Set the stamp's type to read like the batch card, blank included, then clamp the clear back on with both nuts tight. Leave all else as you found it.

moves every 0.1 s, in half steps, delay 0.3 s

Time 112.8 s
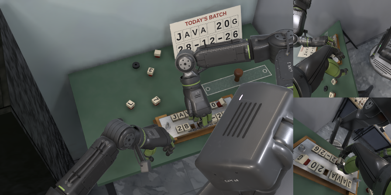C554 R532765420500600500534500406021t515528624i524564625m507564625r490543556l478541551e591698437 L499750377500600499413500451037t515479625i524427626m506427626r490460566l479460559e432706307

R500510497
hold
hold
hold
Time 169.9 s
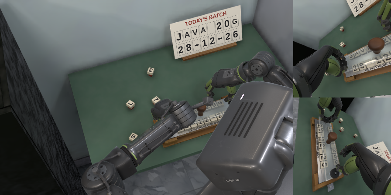C554 R553763443499600500406499533036t516526623i524577626m506577626r490540566l479539560e625741386 L507765417500600500532500405018t519469623i523436625m504436624r490457556l478458551e460713339

R510500463499496498500t504487502 L498496497502570499500t499465483
R495500459499482498500t508491501 L499496498502568499500t499465484i498517494m501516492
R485500459498470501500t510497501e503498500 L500496497502564499500t499466484i498516494
R500500463497464500500t510502501e507492500 L500494497502560499500t498467485
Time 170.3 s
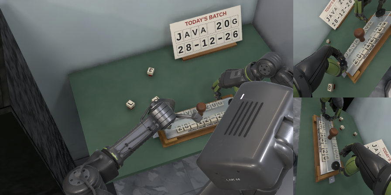C554 R558763439500600501405500532048t506513624i524577626m506577626r490540566l479539560e628741381 L507765416500600499478499403018t518470623i523436625m505436624r490457556l478458551e451708335

R520500473500462500500t504500500i500499500m500499500e516484501 L502494496500558500500
R531498502498460501500t501512499i499494499m500494498r500500499l500500499e514478519 L504494495500556500500i499517494m501516493
R529498526497462500500t500527495i499486497m499487496r500500497l500500497 L505494494500552500500t495467485
R515498524500466500500t498505500i500498500m500498500r499500500l501500500 L504494495502538499500t493467485m501515493
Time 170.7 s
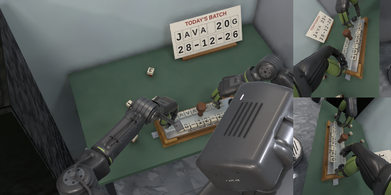C554 R557763433500600500401500511052t516510625i524577626m506577626r490540566l479539560e629740381 L507765416500600500441500419018t520469623i522435625m504436624r490457556l478458551e450705334

R505498506500464500500t499502500i500500501m500499501 L502494493502524499500
R500496497500444500500t497494501i501506501m500505502r500500502l500500502 Lt490469485i498517494m501514493
R499496496500424500500t499501501i500499501m500499501 L502494493500506500500t489470486i498516494m501514493
R500496497498436501500t500506499i500496499m500497499r500500499l500500499 Lt488471487i497515495
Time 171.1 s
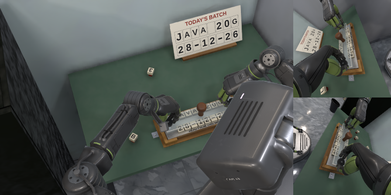C554 R562763437500600500402500479033t516522624i523571625m506571625r490540565l479539559e630734389 L507765416500600500418500442017t523469623i524435625m505437624r490457556l478458551e453707336

R502496499497460500500t500503500i500497500m500498500r500500501l501500500
R502498496500482500500t501510498i500497499m500497499r500500499l500500499
Rt501517496i499494499m500494498r500500497l500500497
Rt499500500i500501500m500501500r500500501l500500501 Lt488471487i498512496
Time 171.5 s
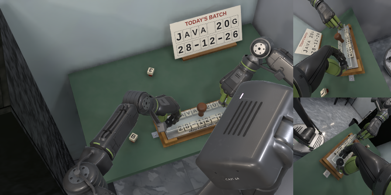C554 R562763437500600500421500439030t516523624i523568625m506569625r490540566l479539559e628728401 L507765415500600500417500444017t521468623i524437625m505436625r490457556l478458551e453707336

R498496497500500500500r500500502l500500501
Rt499497501i501504501m500504502r500500502 Lt487471487
Ri500497500m500497501 L502496496i498510497
R503498498i500496500 L501496494500510500500t487472487
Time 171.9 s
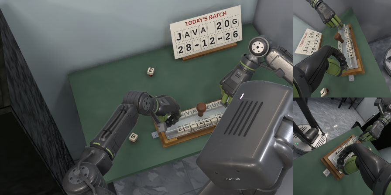C554 R562763437500600500422500437027t516525624i523567625m506568624r490540565l479539559e628727401 L507765415500600500417500444017t520469624i524437625m505435625r490457556l478458551e453707336

R504500499500502500500i500496500m500495500 L498496491501520502500
Ri500496501m500495500 L498496491500536503500
R500498497500502500500i500496501m500499500 L498496494498546501500t488471486i498511496m501518491
R502498496500504500500t500506499i500499500m500497499 L498496494500536500500
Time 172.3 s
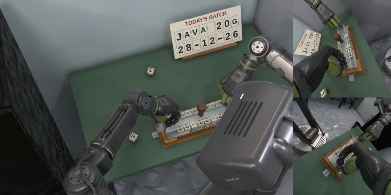C554 R562763437500600500422500437027t515523625i523565625m506566626r490540566l478539559e628727401 L507765415500600501414500449018t519468623i524437625m505434625r490457556l478458551e454707337

R502498496502506499500t502520495i499493497m500492496r500501498l501500499 L496494498500520500500t491469485i499509498m500523490
R500498497502512499500t503532488i498487494m499485493r500500497l501500497 L496494501500510500500i499506499
R499498498500526500500t503532487i498486494m499484492r500500497 Li500502500
R498498497500550500500t503528489i498488495m500485493r500500497l501500497 Lt492473487i500498501m498520492
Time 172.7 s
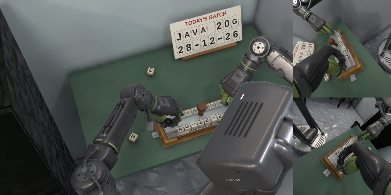C554 R562763437500600500420500439022t515526624i524563625m506565625r490540566l478539559e629728400 L507765414500600500404500471012t515466623i523445622m507433625r490457556l478458551e459708340

R496496498503572500500t504531488i498486495m500483493r500500497 Lt491476489i500496501m498518493
R496496498503584500500t506535485i498486495m499480491r500500497l500501498 L497496502t492478490i500496501
R496496498503584500500t508537483i498486495m498479490r500500497l500500498e500540428 Lt493480492i501496501m498517493
R497496500503580500500t511537483i497488495l500500498 Lt493481492
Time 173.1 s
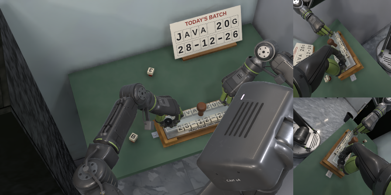C554 R562763436500600500404500471019t512529624i523560624m507565625r490540562l479539556e631732392 L507765414501600499404501472012t515466623i523445623m508432626r490457556l478458551e459708340

R497496502503578500500t513534485i498491496m500479490r500501497l500501498 Lt493482493m498519492
R498496504502574499500t513532487i498492497m500482492l500501498 Lt494483493i498507497m499518493
R501498504502570499500t514529489i499494498m499482493 Lt494481493
R501498504502568499500t516527490i498495498m497482493r499501499l500501499e466534460 Lt495480492
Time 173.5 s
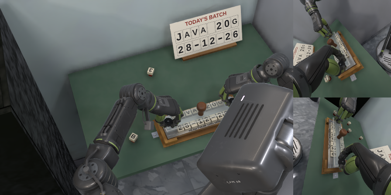C554 R562763436500600500405500531017t508529623i523557623m506566625r490540558l479540553e630740377 L507765414501600500404501472014t514466623i524441624m507432626r490457556l478458551e459708340

R503496508502566499500t517525491i498496498m498482493 Lt495477490m499520491
R505498506502564499500t518524492i498497499r499501499l500501499 Li500502500
R512498509503558498500t505517494m498481492r500502499 Lt496478491i500501500
R515498507500540497500t495511496i500495498m498482493
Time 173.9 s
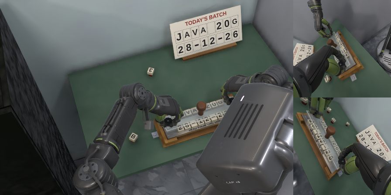C554 R561763436499600500430500572013t517534623i523556623m508568626r490541557l478541551e624747368 L507765414501600500404501472012t514466623i522446622m507432626r490457556l478458551e459708341

R515500504500524497500t493508497i499494498m499484494 Lt495479491m497519492
R514500502499512496500t493508497i499494498 Lt495480492i500501500
Rt493506498i499496499m499486495
R516502501499502496500t492504499i500498499m499487495 Lt495482493i499500500m499520491
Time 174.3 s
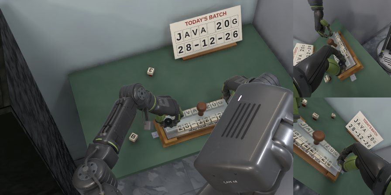C554 R560763437498600500453499588001t525544620i523556623m507565626r490543556l478542551e618751366 L507765414501600499404501472012t515466623i523446623m508432625r490457556l478458551e459708341

R516502501t492501500i500499500m499489496 Li500499500
Rt493499501i500500501m499490496 L495496504501500502500t495483493m499519492
R513500501499500496500t492494502i500503501m498493497r500499502l500499501 L496496505501508502500
R509500498499498496500t491487503i500509501m499500498r500499504l501498505 L496496505501518502500m499520491
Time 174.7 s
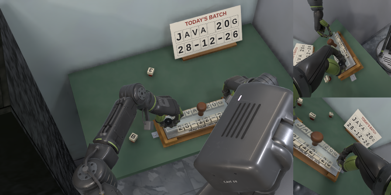C554 R560763437498600500457499590001t525544620i523556623m508565627r490543556l478542551e617751366 L507765414501600499404501473012t515466623i522446623m507432626r490457556l478458551e459708341

R509500498499496496500t490482504i501512501m499504499r500497507l500499506 L495496506501530502500t495481492
R509500498498494497500t489480504m500505499r500498507l501498507 L495496506502540503500
R506502498499492498500t488482503m500505500r500499505 L496496505501534502500
R500504497499488498500t491488500i500502500m500502500r500500502 L498496504501520502500t499477491i499506498m499517494
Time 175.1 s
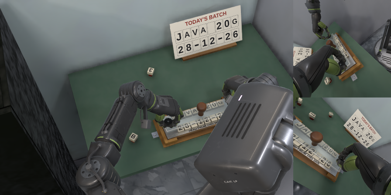C554 R560762437499600501456499590012t524538622i523564625m506566625r490541560l478540555e617751366 L507765414501600499401501486012t517466623i523445623m507433625r490457556l478458551e463708343

R498500497499482498500t498498500r500500502l500500501
R498498497499472498500t502503500
R499500498500450500500r500500501 Lt496483493
R500500497498428501500 Lt495486494i499503499m499515495
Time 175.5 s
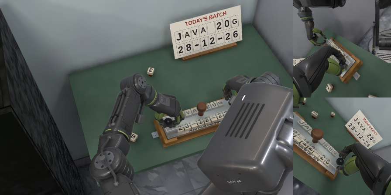C554 R562763437500600500449500586035t512520624i524569625m506570625r490540565l479539559e619750367 L507765414500600500400500504006t522462622i523446623m506435625r490457556l478458551e469707347

R500498497498420501500e544460540 Lt495488496i499502500m500514496
R500498497500424500500 Lt494491497i500501500m500513496
R499498496500444500500 Lt494493498i500501500m500511496
R499498498498466501500t500506500i500495500m500495500 Lt493496498i500499500m500509496
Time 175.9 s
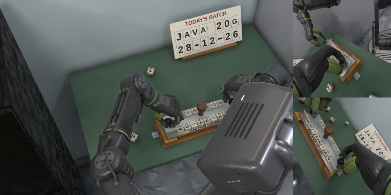C554 R562763437500600500415500552031t515524625i524569625m506570625r490540566l479539560e628742373 L507765414500600500400500504006t523461622i523446623m506435626r490457556l478458551e469707347

R499498498498484501500 Lt493498499i500497500m500508497
Rt500506500i500495500m500495500 Lt493500500i500497501m500507498l501500501
Rt500500499i500495500m499500500 Lt493498500m499508498r500500501
R499498498502502499500t501510497i499497499m500496498r500500499 Lt494493498i500501500m499510497
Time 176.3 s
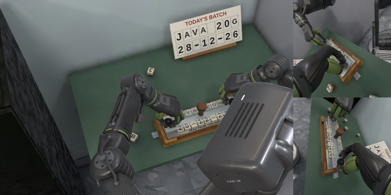C554 R562763437499600500403499526026t515526625i524567625m506567625r490540566l479539560e631738379 L507765414500600500400500504008t523463623i523445624m507435626r490457556l478458551e469707347

R499498498502504499500t503526491i498490497m499488495r500500497l501501498
R499498498500506500500t505539482i497484493m499481491 Lt493495498m500509496r500500499
R497498500500510500500t505541480i497482493m499478490r500500497l501500497 Lt493497499i500499500m500508497
R498498501500516500500i498482492r500500497l500500497 Lt493498499m500507497
